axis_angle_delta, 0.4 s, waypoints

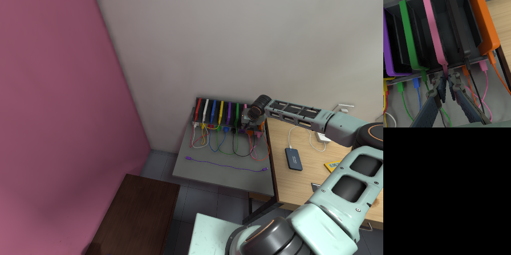R 654 -7 100, 39 1 -92, 4 -100 0, 7. Base. Camera -4 154 786, 63 16 -76, 24 -97 0

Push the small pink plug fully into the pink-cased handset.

position: 1.1 0.1 0.1; rotation: 0.08 -1.00 0.00 3.0; gripper: 0.0
base: 0.0 0.0 0.0
